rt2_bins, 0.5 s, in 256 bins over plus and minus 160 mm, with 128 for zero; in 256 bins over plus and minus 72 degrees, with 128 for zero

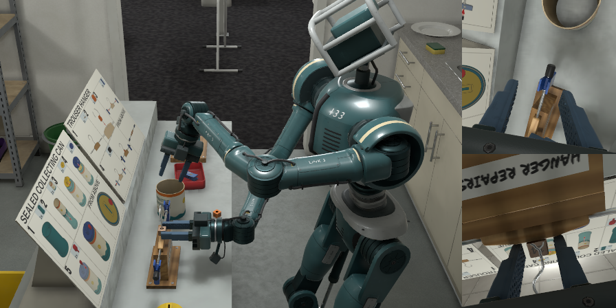R 585 56 133, 97 -25 -1, 25 97 -1, 34. L 541 -97 213, 33 -9 -94, -91 23 -34, 48. Base. Camera 744 1344 1104, -22 -84 -49, -97 25 1

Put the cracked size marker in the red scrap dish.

0 128 128 127 129 129 128 231 128 128 129 128 128 128 145 128 128 128
